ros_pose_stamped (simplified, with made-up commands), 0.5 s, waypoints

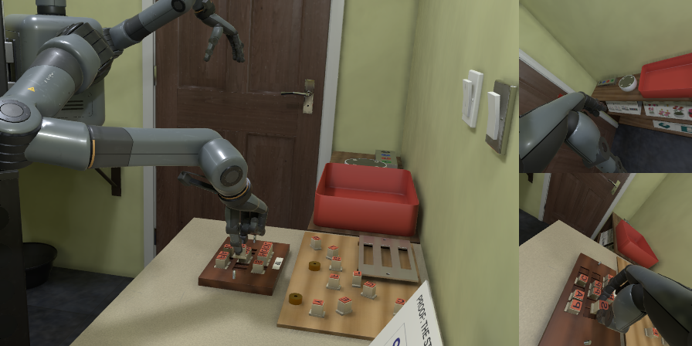R 302 -450 72, 0 -1 -100, 89 46 0, 3, tips 16 33 123, 25 59 125, 6 45 63, -14 43 56. L 588 148 414, 0 0 -100, -100 0 0, 96, tips 17 13 122, 29 -106 123, 6 -107 125, -18 -107 121. Camera -250 -1318 506, 54 80 -26, 83 -55 5
right_pose: {position: {x: 0.3019, y: -0.4496, z: 0.0719}, orientation: {x: 0.520, y: 0.854, z: -0.002, w: 0.003}}
right_gripper: {position: 0.0029}
right_thumb: {thumb_x: 0.0159, thumb_y: 0.0325, thumb_z: 0.1230}
right_index: {index_x: 0.0246, index_y: 0.0590, index_z: 0.1248}
right_middle: {middle_x: 0.0056, middle_y: 0.0449, middle_z: 0.0630}
right_ring: {ring_x: -0.0135, ring_y: 0.0427, ring_z: 0.0565}
left_pose: {position: {x: 0.5878, y: 0.1478, z: 0.4137}, orientation: {x: 0.707, y: -0.707, z: 0.000, w: 0.000}}
left_gripper: {position: 0.0960}
left_thumb: {thumb_x: 0.0169, thumb_y: 0.0127, thumb_z: 0.1220}
left_index: {index_x: 0.0291, index_y: -0.1060, index_z: 0.1235}
left_middle: {middle_x: 0.0056, middle_y: -0.1069, middle_z: 0.1246}
left_ring: {ring_x: -0.0180, ring_y: -0.1070, ring_z: 0.1210}

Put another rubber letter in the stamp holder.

right_pose: {position: {x: 0.3029, y: -0.4481, z: 0.0499}, orientation: {x: 0.548, y: 0.833, z: -0.049, w: -0.046}}
right_gripper: {position: 0.0007}
right_thumb: {thumb_x: 0.0200, thumb_y: 0.0475, thumb_z: 0.1181}
right_index: {index_x: 0.0236, index_y: 0.0443, index_z: 0.1190}
right_middle: {middle_x: 0.0056, middle_y: 0.0450, middle_z: 0.0630}
right_ring: {ring_x: -0.0134, ring_y: 0.0427, ring_z: 0.0564}
left_pose: {position: {x: 0.5878, y: 0.1472, z: 0.4138}, orientation: {x: 0.707, y: -0.707, z: 0.000, w: 0.001}}
